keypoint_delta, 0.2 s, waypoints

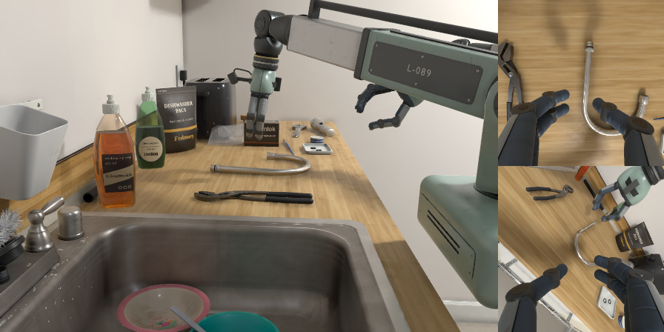R 290 168 1141, -81 58 6, -44 -68 59, 39, tips 0 -29 146, 12 27 147, -12 27 147. L 18 204 1118, -13 99 4, 14 -2 99, 33, tips 0 26 146, 12 -25 147, -12 -25 147. Camera 1227, 0 25 97, 100 -1 0

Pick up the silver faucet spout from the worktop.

R500500500502503497498497502t500500500i500500500m500500500 L484525513531504496527502487t500500500i500501500m500500500
